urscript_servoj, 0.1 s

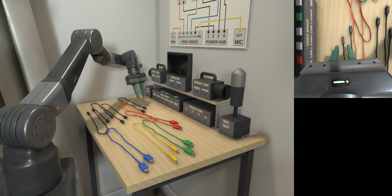R joints -56 66 35 -20 97 133, 537 472 71, 12 -44 -89, -97 -25 0, 26. Torso joints 369. Base. Camera 207 -629 375, 30 91 -27, 95 -32 -3
servoj([-0.9849, 1.1574, 0.6075, -0.3493, 1.6945, 2.3188])
rq_move(195)
set_torso([0.369])
set_base([0.000, 0.000, 0.0000])

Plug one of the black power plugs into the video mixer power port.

servoj([-0.9728, 1.1549, 0.6585, -0.3407, 1.6454, 2.3314])
set_base([0.000, 0.000, -0.0003])
